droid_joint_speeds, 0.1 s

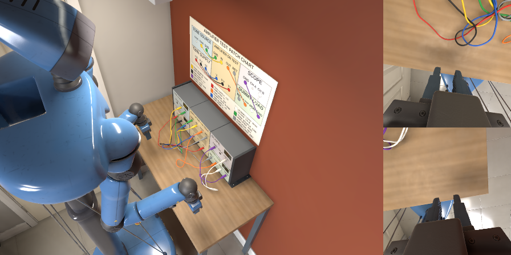R joints 13 -23 132 2 -102 -12, 312 -261 152, 14 0 -99, 0 -100 0, 26. L joints 12 -22 132 2 -102 -12, 314 260 152, 14 0 -99, 0 -100 0, 27. Torso joints 827. Base. Camera 20 -718 1318, 35 57 -74, 85 -52 0

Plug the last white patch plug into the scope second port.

done
